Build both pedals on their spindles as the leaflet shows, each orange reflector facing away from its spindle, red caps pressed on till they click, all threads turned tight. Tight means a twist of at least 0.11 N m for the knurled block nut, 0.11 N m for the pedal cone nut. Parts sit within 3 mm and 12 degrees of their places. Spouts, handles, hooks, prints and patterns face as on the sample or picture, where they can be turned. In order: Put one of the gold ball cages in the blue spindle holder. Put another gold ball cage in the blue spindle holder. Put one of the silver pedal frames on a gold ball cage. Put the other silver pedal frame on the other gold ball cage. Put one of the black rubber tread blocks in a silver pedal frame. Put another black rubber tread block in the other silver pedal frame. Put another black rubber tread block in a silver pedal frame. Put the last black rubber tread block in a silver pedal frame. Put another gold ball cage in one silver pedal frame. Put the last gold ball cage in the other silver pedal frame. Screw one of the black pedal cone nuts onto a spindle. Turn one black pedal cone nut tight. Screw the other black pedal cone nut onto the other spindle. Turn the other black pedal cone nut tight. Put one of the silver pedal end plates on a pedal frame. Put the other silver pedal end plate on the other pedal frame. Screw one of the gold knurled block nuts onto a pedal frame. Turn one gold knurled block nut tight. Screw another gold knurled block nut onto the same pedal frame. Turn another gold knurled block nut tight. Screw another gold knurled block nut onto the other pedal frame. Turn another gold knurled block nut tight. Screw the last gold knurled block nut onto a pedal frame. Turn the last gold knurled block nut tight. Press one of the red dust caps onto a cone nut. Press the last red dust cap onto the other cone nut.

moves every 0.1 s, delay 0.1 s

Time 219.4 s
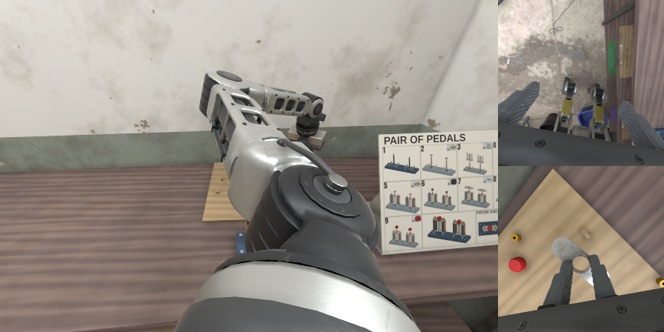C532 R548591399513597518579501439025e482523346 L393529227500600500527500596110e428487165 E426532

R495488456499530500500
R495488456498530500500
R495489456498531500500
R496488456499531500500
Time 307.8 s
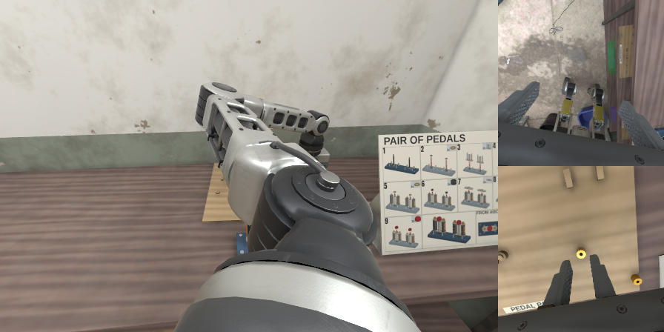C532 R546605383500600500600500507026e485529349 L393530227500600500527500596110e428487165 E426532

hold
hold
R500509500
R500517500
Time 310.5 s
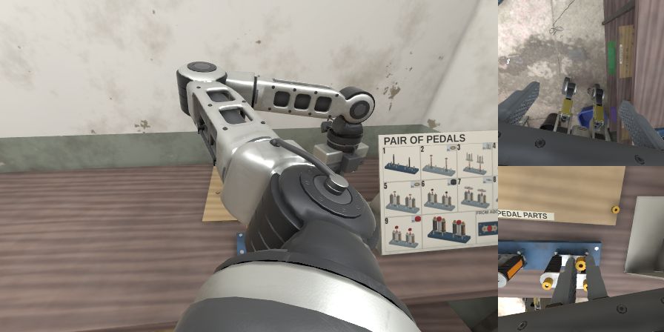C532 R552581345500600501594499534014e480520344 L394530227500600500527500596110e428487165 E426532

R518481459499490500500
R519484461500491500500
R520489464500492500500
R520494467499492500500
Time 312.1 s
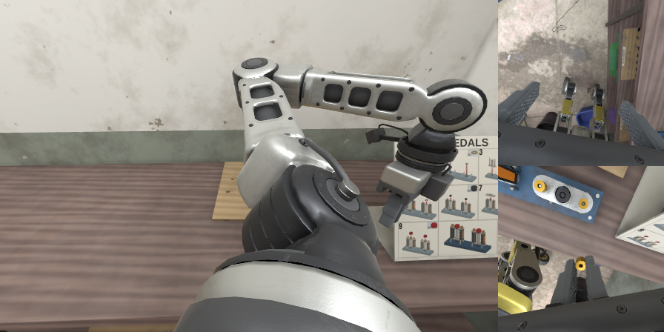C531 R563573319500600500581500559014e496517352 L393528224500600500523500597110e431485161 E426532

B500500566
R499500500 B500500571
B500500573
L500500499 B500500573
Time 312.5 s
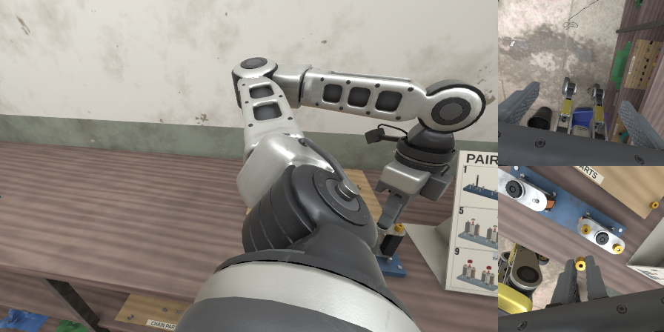C531 R565568321500600500581500559014e501513354 L396523225500600500523500597110e433481164 E426532

B500500571
L500500500 B500500567
B500500560
B500500550
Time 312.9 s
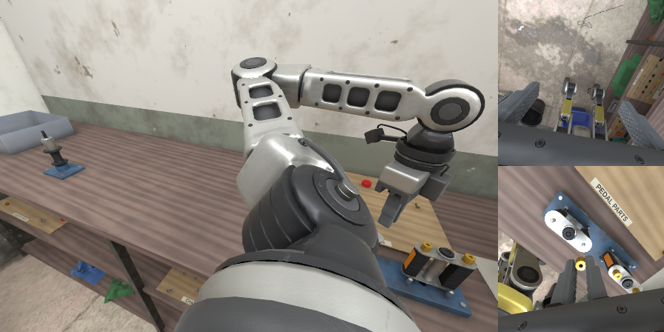C532 R563577317500600499581500559014e496521350 L394532221500600500523500597110e433489159 E426532

B500500539
R501500500 L500500501 B500500527
B500500515
R501500500 L500500502
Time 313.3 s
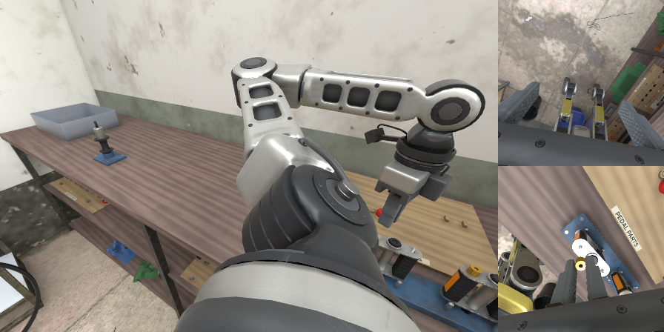C531 R565572319500600500582500557014e502516354 L393527228500600500526500597110e429484166 E426532

hold
hold
hold
L500500499
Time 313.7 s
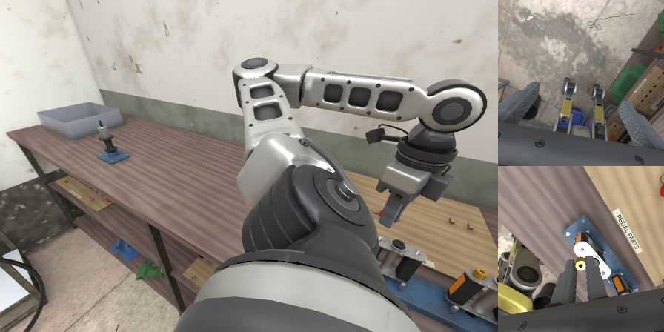C531 R566572318500600500583500555014e504516354 L393527230500600500527500596110e428484167 E426532

hold
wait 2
R500506500
R500512500
R500509500
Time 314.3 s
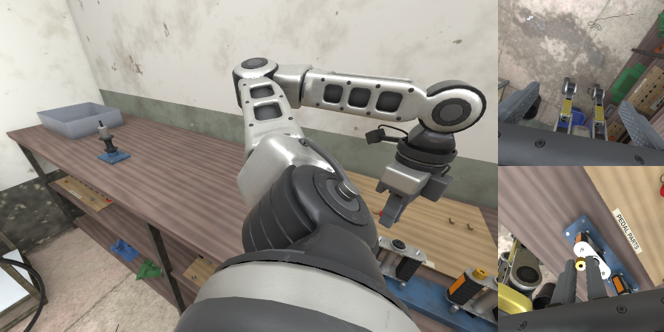C531 R566574318500600500583501556014e504516354 L393527229500600500527500596110e428484167 E426532

hold
hold
R500508500
R501515501
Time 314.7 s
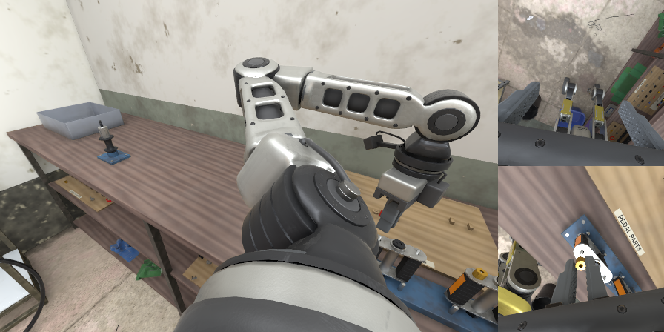C531 R566575318500600500583500556014e504516354 L393527229500600500527500596110e428484167 E426532

R501514501
R500510500
R500508500
R500507500
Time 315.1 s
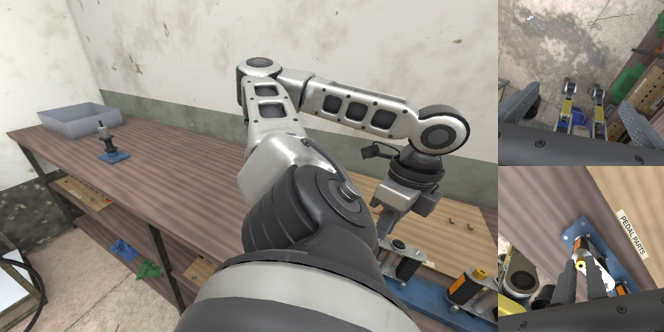C531 R567581318500600500583501555014e505516354 L393527229500600500527500596110e428484167 E426532

R500504500
hold
hold
R500502500500521500500
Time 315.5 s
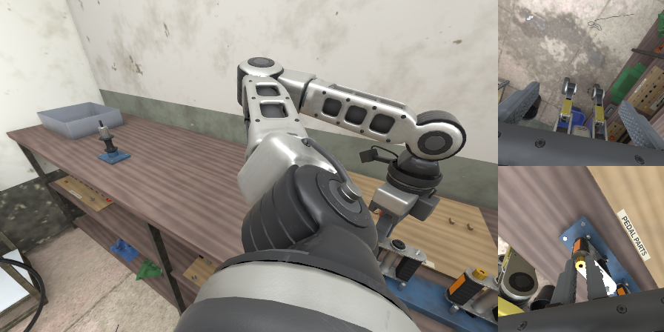C531 R567582318500600500583500556014e505516354 L393527229500600500527500596110e428484167 E426532

R500502500500543500500
R500502500500551500500
R500501500500551500500
R500501500500551500500
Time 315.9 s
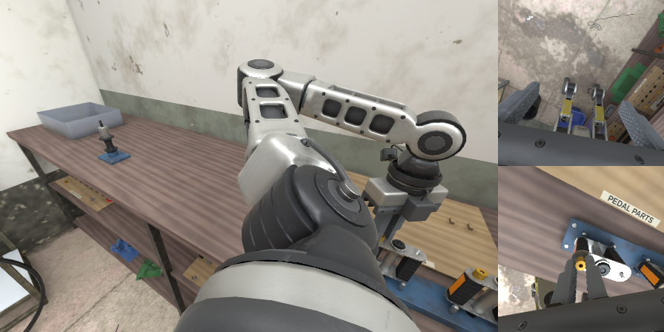C531 R567582318500600500600500498014e505517354 L393527229500600500527500596110e428484167 E426532

R500501500500552500500
R500501500500552500500
R500501500500551500500
R500501500500551500500
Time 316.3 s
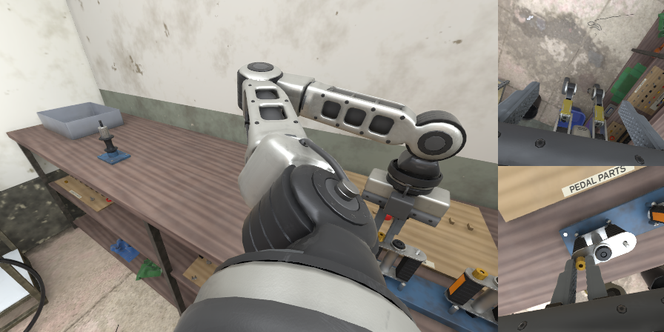C531 R567582318500600500570500429014e505518354 L393527229500600500527500596110e428485167 E426532

R500501500499552500500
R500501500499552500500
R500501500500551500500
R500501500500551500500e501507501
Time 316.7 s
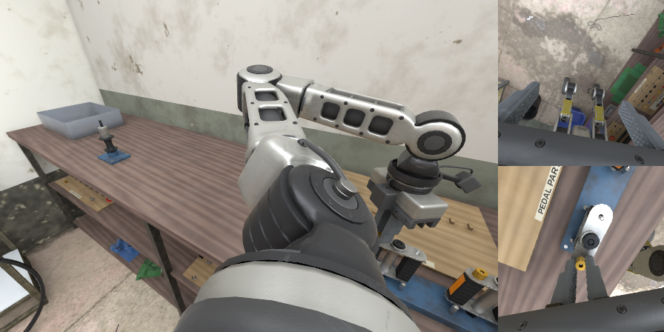C531 R567582318500600500491500400014e505520355 L393527229500600500527500596110e428484167 E426532

R500501500500552500500
R500501500500552500500
R500501500500551500500
R500501500500551500500
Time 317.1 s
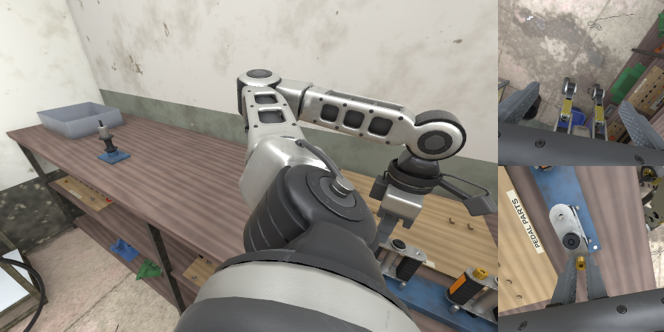C531 R567582318500600500424500435014e505521355 L393527229500600500527500596110e428484167 E426532

R500501500500552500500
R500501500500552500500
R500501500500551500500
R500501500500551501500
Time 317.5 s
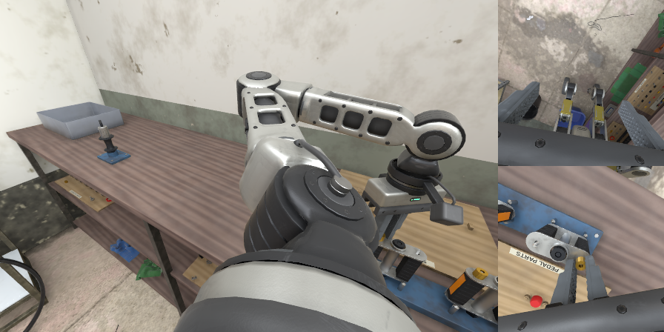C531 R567582318500600500400500498014e505522355 L393527229500600500527500596110e428484167 E426532

R500501500500552501500
R500501500500552500500
R500501500500551500500
R500501500500551500500
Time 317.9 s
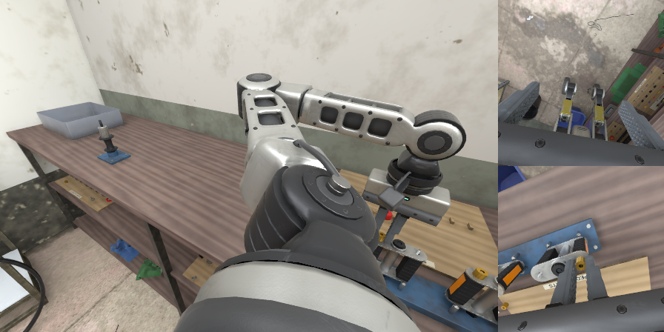C531 R567582318500600500434500575014e505523355 L393527229500600500527500596110e428484167 E426532

R500501500500551500500
R500501500500551500500
R500501500500548501510
R500500500500530501506
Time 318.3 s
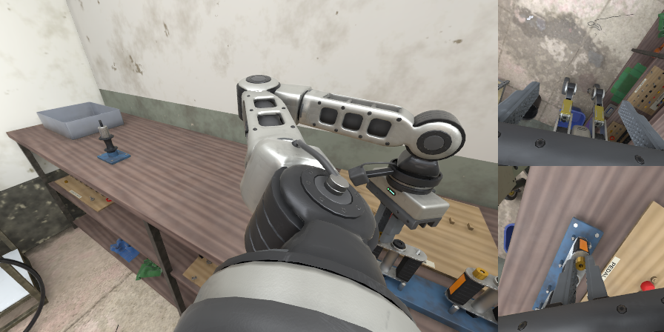C531 R567582318500600500503500600022e505524356 L393527229500600500527500596110e428484167 E426532

R500499500500507500500
R500498500500479500500
R500499500500457500500
R500500500500448500500
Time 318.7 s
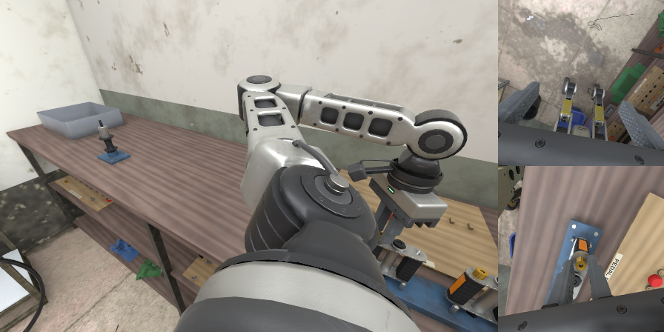C531 R567582318499600500478500598020e505524355 L393527229500600500527500596110e428484167 E426532

R500500500500446500500
R500500500500446500500e500501500
R500500500500446500500
R500500500500446500500
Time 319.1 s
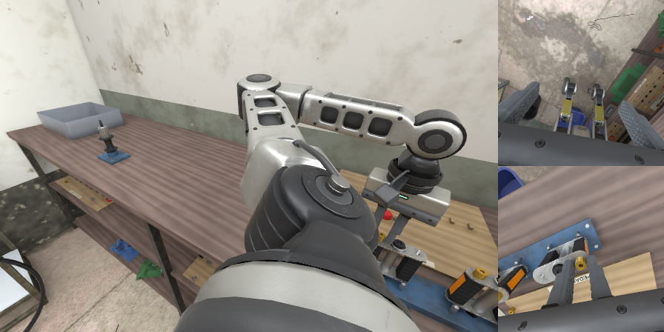C531 R567582318500600500414500551020e505523355 L393527229500600500527500596110e428484167 E426532

R500500500500446500500
R500500500500446500500
R500500500500446500500
R500500500500446500500
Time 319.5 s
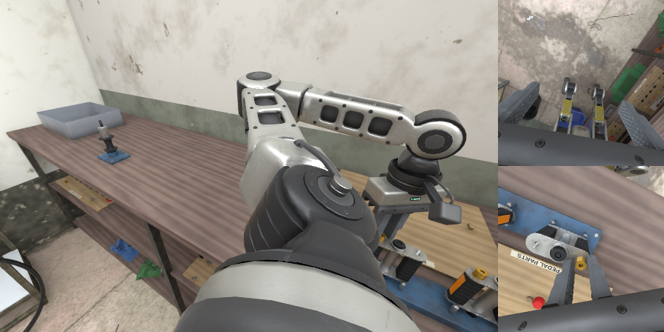C531 R567582318500600500404500471020e505522355 L393527229500600500527500596110e428484167 E426532

R500500500500446500500
R500500500500446500500
R500500500500446501500
R500500500500446500500
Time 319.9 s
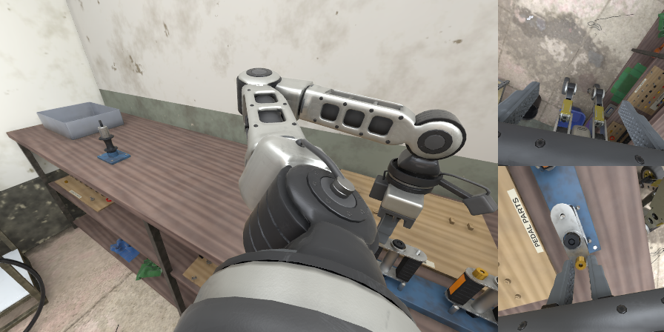C531 R567582318500600500447500415020e505521355 L393527229500600500527500596110e428484167 E426532

R500500500500446500500
R500500500500446500500
R500500500500446500500
R500500500500446500500e500500500
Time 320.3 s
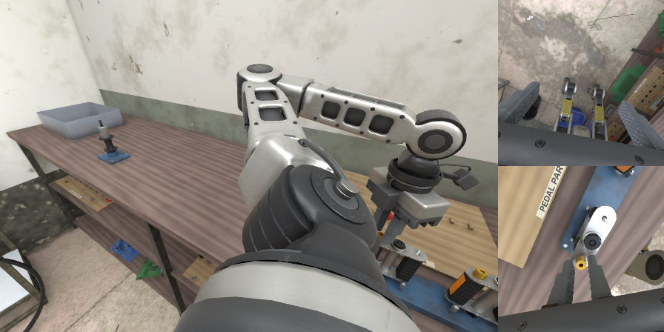C531 R567582318500600500536500407020e505518354 L393527229500600500527500596110e428484167 E426532

R500500500500446500500
R500500500500446501500
R500500500500446501500
R500500500500446500500
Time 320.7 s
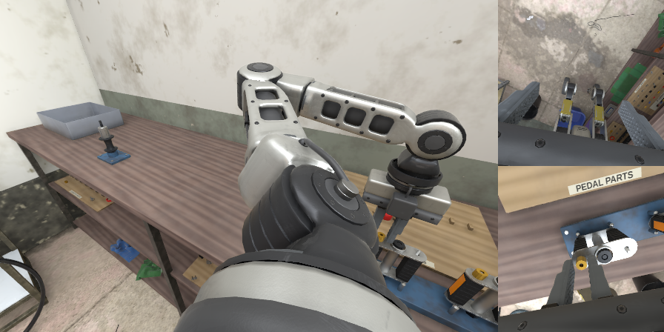C531 R567582318499600499593500463020e505518354 L393527229500600500527500596110e428484167 E426532

R500500500500446500500
R500500500500446500500
R500500500501450500500
R500500500500469500500
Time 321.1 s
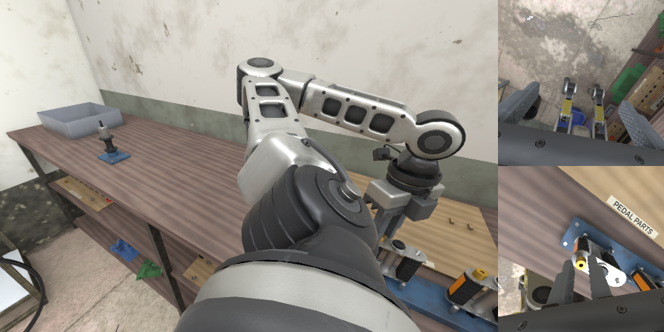C531 R567582318500600500591500541020e505516354 L393527229500600500527500596110e428485167 E426532

R500500500500489500500
hold
R500500500500501500488
hold
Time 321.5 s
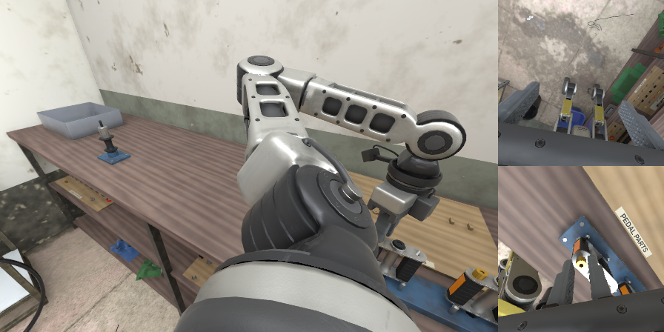C531 R567582318500600500586500550020e505515354 L393527229500600500527500596110e428485167 E426532

hold
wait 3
R500500500500523500500
R500500500500546500500
R500500500500553500500
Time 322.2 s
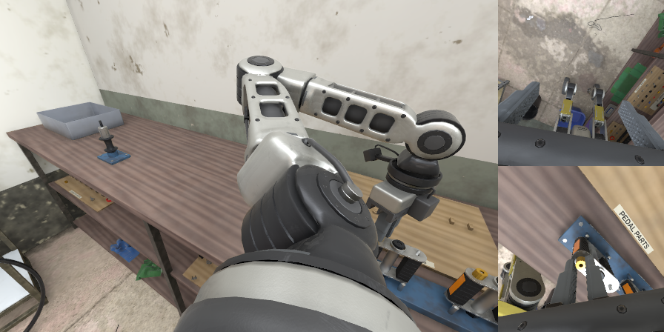C531 R567582318500600500593500537014e505516354 L393527229500600500527500596110e428485167 E426532

R500500500500553500500
R500500500500554500500
R500500500500554500500e499507502
R500500500500554500500
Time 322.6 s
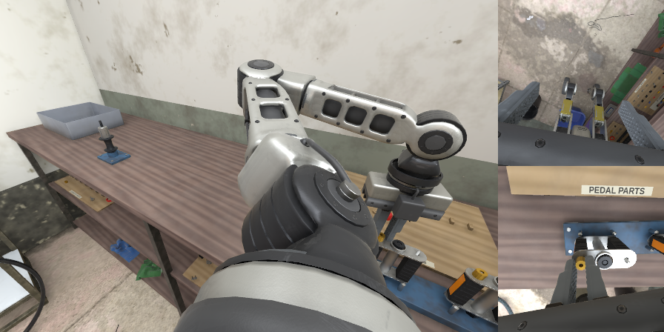C531 R567582318500600500591500458014e505517354 L393527229500600500527500596110e428485167 E426532

R500500499499554500500
R500500499499554500500
R500500500500554500500
R500500500500554500500
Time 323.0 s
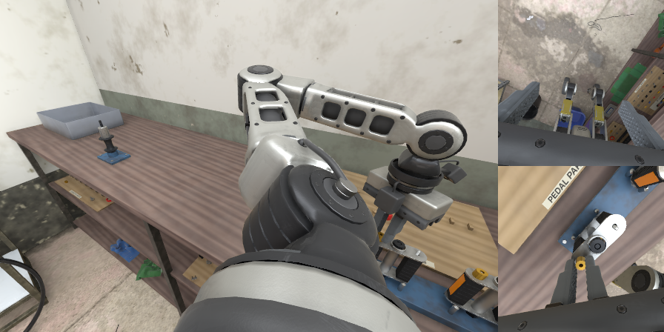C531 R567582318500600500531500405014e505520355 L393527229500600500527500596110e428484167 E426532

R500500500499554500500
R499500500499554500500
R499500500500554500500
R500500500500554500500
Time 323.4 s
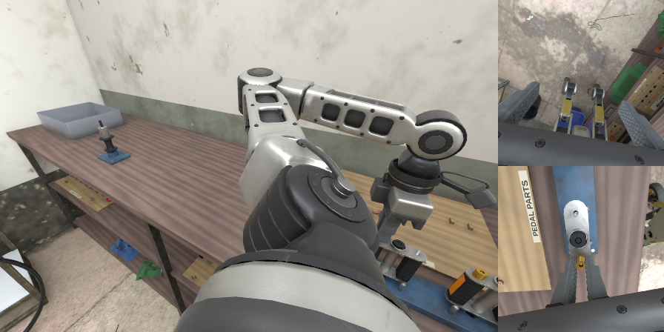C531 R567582318500600500442500418014e505521355 L393527229500600500527500596110e428484167 E426532

R500500500500554500500
R500500500499554500500
R500500500499554500500
R500500500500554500500
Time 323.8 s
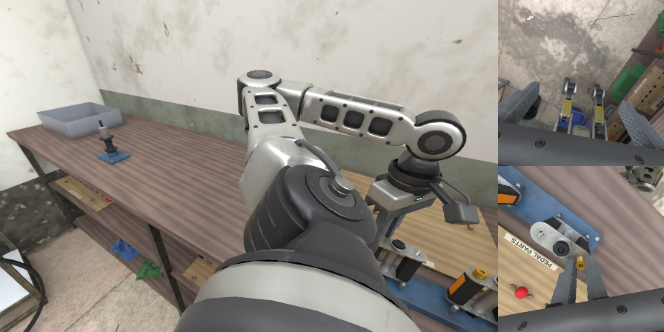C531 R567582318500600499401500487014e505522355 L393527229500600500527500596110e428484167 E426532

R500500500500554500500
R499500500500554500500
R499500500500554500500
R500500500500554500500e501506501
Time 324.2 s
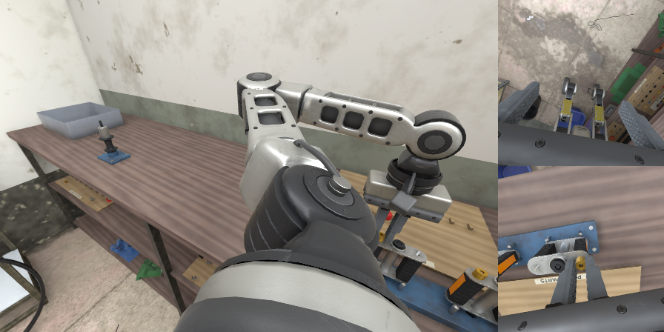C531 R567582318500600500423500564014e505523355 L393527229500600500527500596110e428484167 E426532

R500500500500554500500
R500500500500554500500
R500500500500551500510
R500500500500532500506
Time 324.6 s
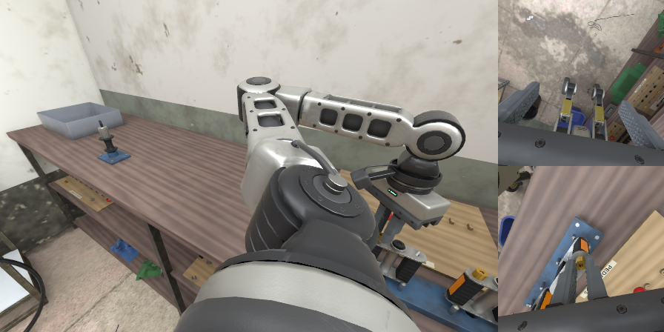C531 R567582318500600500484500599014e505525356 L393527229500600500527500596110e428485167 E426532

R500499500
hold
R500500499500496500500
R500500500500477500500
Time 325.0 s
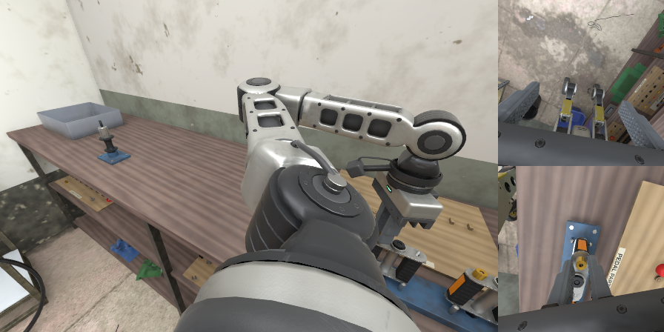C531 R567582318500600500512500599020e505525356 L393527229500600500527500596110e428485167 E426532

R500500500500457500500
R500500500500448500500
R500500500500446500500
R500500500500446500500
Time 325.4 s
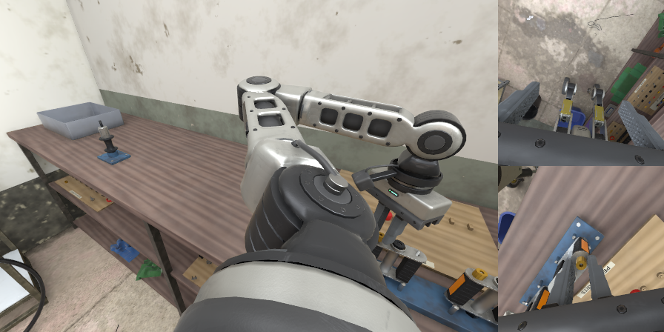C531 R567582318500600500450500587020e505524355 L393527229500600500527500596110e428485167 E426532

R500500500500446500500
R500500500500446500500
R500500500500446500500
R500500500500446500500
